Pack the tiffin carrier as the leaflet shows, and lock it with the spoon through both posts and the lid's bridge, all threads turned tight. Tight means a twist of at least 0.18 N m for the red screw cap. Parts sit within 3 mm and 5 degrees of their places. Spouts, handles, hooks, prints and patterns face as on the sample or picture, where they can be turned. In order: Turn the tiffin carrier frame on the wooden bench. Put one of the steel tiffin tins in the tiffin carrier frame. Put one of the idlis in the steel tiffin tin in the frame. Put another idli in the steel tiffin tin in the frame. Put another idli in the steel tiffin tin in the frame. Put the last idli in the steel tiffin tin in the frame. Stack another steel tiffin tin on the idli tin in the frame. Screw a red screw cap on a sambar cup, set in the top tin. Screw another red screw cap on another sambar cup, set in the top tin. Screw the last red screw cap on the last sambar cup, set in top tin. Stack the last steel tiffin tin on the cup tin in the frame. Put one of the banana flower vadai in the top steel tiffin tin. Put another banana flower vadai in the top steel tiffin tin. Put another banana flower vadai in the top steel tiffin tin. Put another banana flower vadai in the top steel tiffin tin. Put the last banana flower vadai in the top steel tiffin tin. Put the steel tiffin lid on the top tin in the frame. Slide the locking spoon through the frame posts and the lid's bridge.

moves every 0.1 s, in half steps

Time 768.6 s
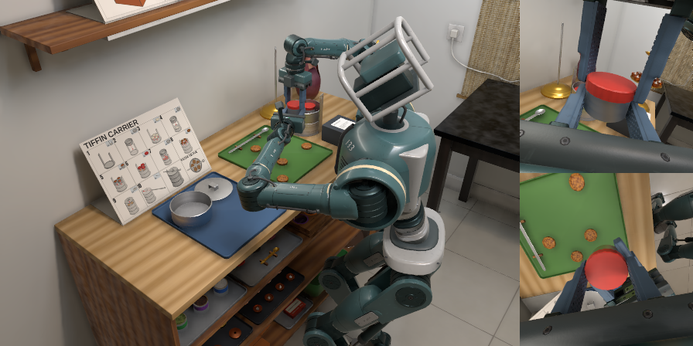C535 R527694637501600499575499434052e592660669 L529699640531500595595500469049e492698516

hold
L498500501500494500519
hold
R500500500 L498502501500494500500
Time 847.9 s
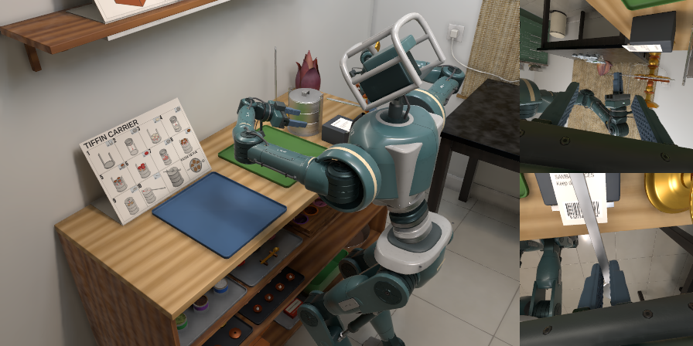C535 R607722676515598490553500585010e668682657 L535710641591534525478490597071e490685555

L512502516485498497500
L504500505
hold
hold
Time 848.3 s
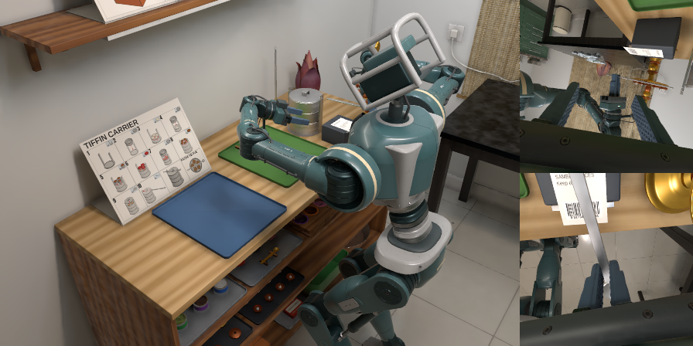C535 R607722675515598490553500585010e668682657 L537710644591534522477500597071e492684558

R492500506
R483500511
R481500512
R485500509
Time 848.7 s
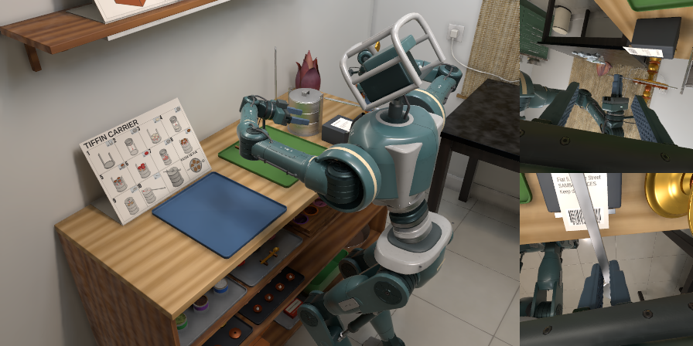C535 R604722677515598490553500585010e665681659 L537710644591534522477500597071e492684558

R486500508
R486500508
R485500509
R486500508
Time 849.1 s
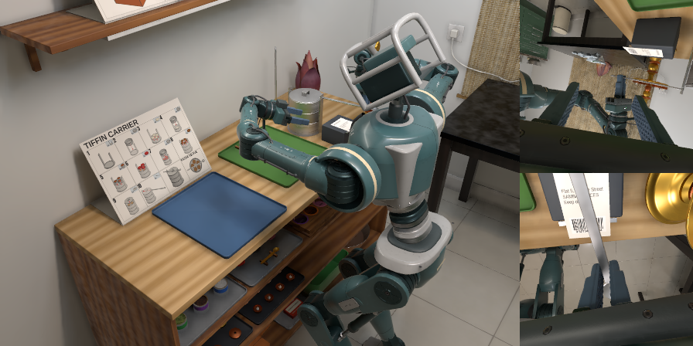C535 R601722679515598490553500585010e663680660 L537710644591534522477500597071e492684558

hold
hold
hold
R483498511
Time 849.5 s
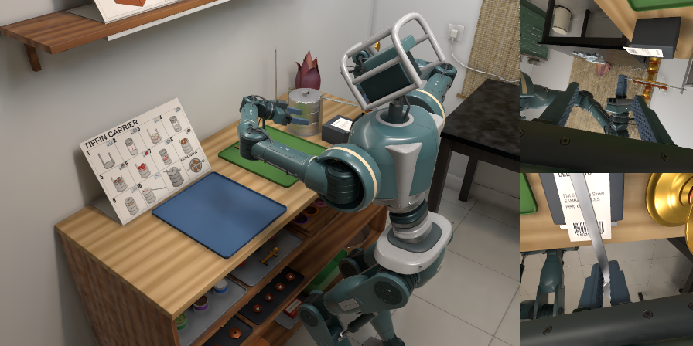C535 R600722680515598490553500585010e662680661 L537710644591534522477500597071e492684558

R466498521
R454500528
R450500531500500500500
R450500534
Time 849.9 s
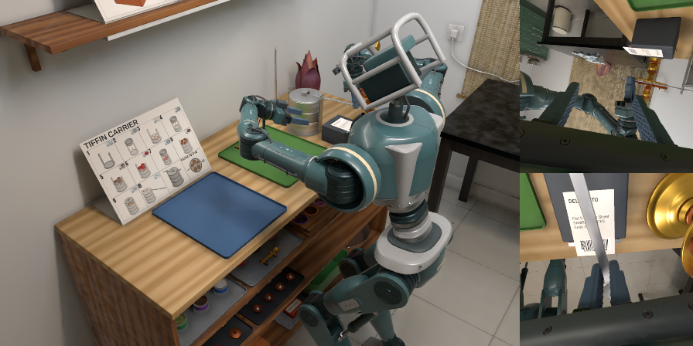C535 R592722685516598490553500585010e653678665 L537710644591534522477500597071e492684558

R449500532e446482519
R450500531
R449498532
R450500531
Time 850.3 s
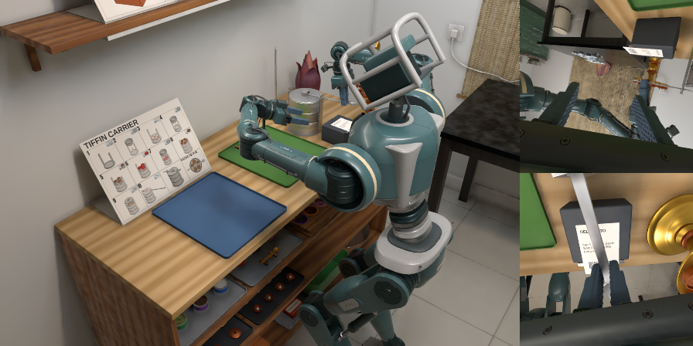C535 R581722692516598490553500585010e641674669 L537710644591534522477500597071e492684558

R450500531
R461500525
R472500516
R480500513
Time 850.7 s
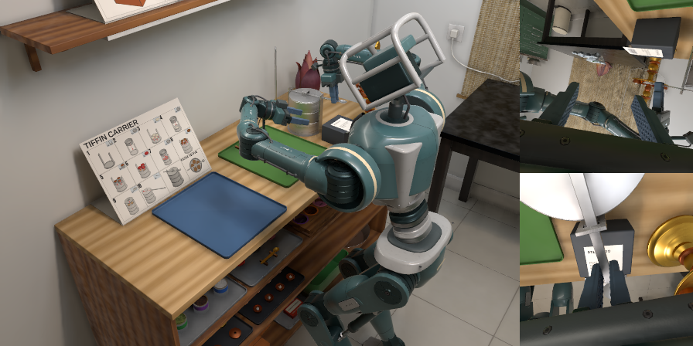C535 R573722697516598490553500585010e631673671 L537710644591534522477500597071e492684558

R483500511
R485500509
R486500508
R492500506
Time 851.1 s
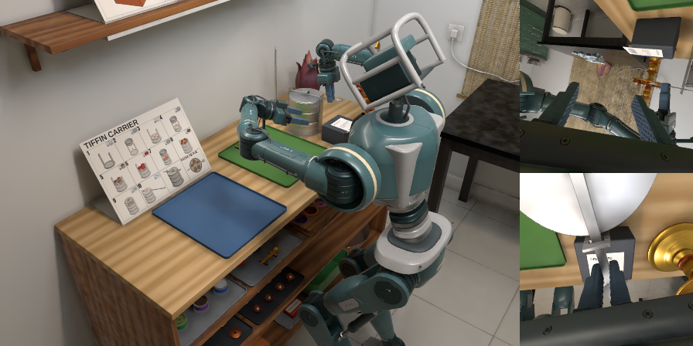C535 R569722700516598491553500585010e627673671 L537710644591534522477500597071e492684558

hold
hold
hold
R500500500
R498502501500500500527
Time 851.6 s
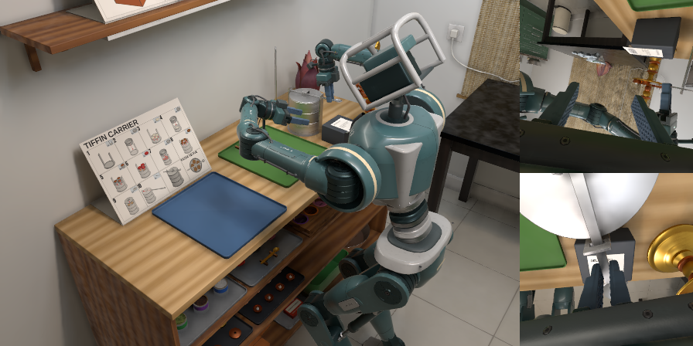C535 R569722700516598491553500585010e627673671 L537710644591534522477500597071e492684558

hold
hold
hold
hold
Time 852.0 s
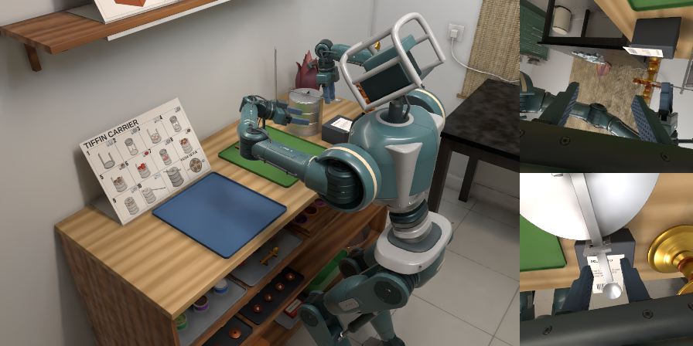C535 R569722700516598491553500585037e626673671 L537710644591534522477500597071e492684558

hold
R503500498
R514500489
R527500482
R532500480
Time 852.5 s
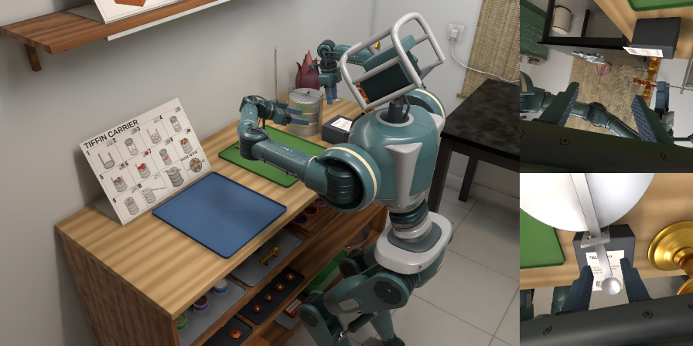C535 R572722698516598491553500585037e630674671 L537710644591534522477500597071e492684558

R531500481
R519500488
hold
hold
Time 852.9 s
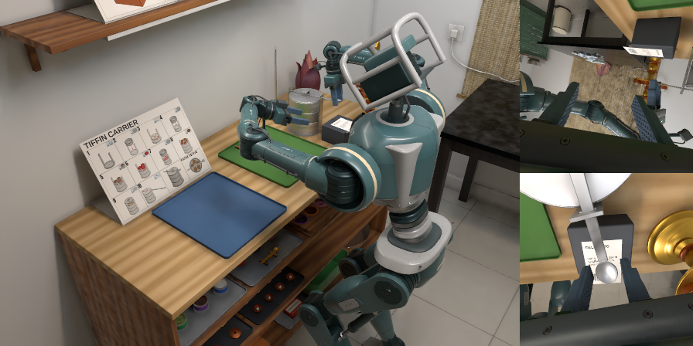C535 R576722695515598491553500585037e635674670 L537710644591534522477500597071e492684558

R500500500500500500484
hold
R500500500
hold
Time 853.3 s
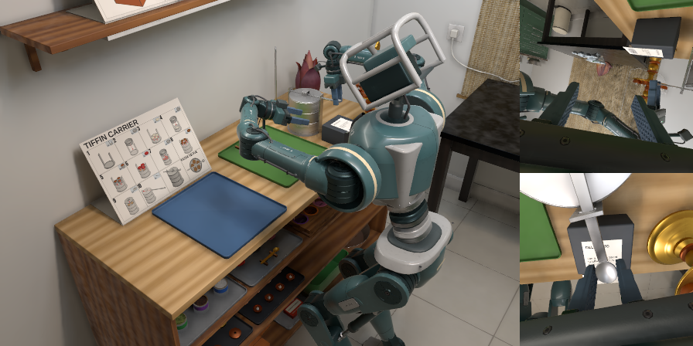C535 R576722695515598491553500585026e635674670 L537710644591534522477500597071e492684558

R498500501
R488500507
R480500513
R474500515
